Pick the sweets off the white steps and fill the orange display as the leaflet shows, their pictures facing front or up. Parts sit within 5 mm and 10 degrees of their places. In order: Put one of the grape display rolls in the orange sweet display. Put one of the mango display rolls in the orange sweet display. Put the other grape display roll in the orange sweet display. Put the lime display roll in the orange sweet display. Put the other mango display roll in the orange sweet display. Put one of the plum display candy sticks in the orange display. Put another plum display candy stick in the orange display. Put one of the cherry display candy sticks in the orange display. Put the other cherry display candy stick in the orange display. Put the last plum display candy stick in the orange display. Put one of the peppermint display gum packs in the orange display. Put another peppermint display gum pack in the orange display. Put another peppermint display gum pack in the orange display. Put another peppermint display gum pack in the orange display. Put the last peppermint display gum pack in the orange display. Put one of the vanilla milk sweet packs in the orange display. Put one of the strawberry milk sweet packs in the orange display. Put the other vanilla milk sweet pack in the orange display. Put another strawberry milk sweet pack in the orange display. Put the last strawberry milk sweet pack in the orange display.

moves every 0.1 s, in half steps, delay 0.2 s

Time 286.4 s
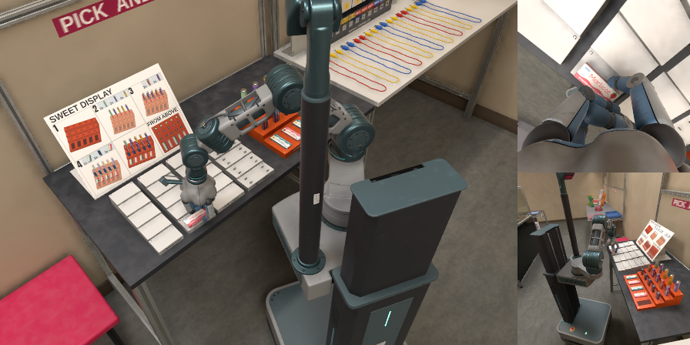C545 R441745456491600502575505566000t500523627i523500660m500482594r478500660e509648472

Rr518500492
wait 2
R500484500
R500468500
R500452500
R500452500
R498466499
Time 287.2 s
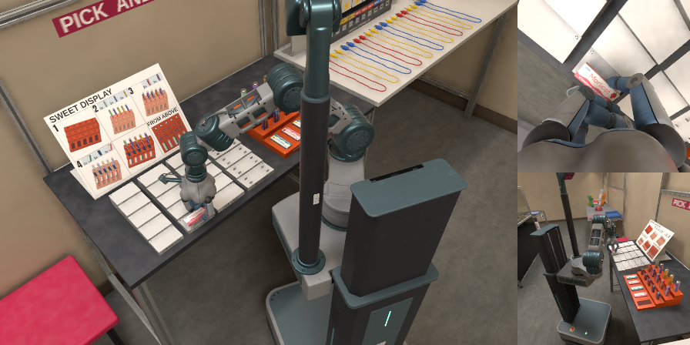C545 R441742456491600502575505566000t500523627i523500660m500482594r479500659e510647473

R500488500
hold
hold
R514496514500494500500
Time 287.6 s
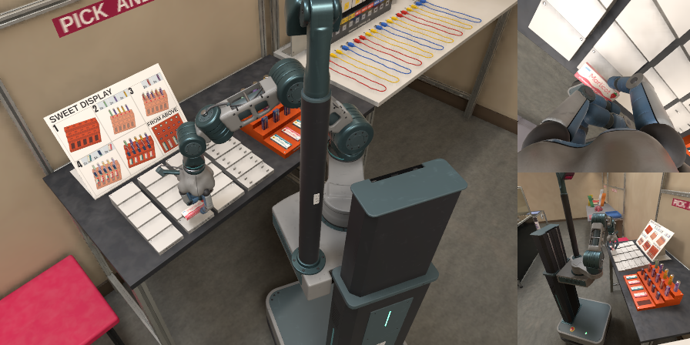C545 R441735456491600502575505566000t500523627i523500660m500482594r479500659e512645473

R528492533500488500500
R547494555501480498500
R560498571503474497500
R571500582503470497500
